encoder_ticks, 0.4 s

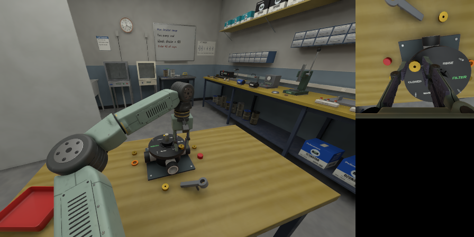R joints -16 108 72 92 70 106 117, 643 -273 116, 0 0 -100, 31 95 0, 35. Torso joints 567. Base. Camera 238 -42 469, 80 -42 -43, -46 -89 0
1867,3279,2867,3092,2849,3260,3375,35,567,0,0,2048

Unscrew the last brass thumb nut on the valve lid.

1871,3267,2856,3093,2859,3271,3850,19,567,0,0,2048
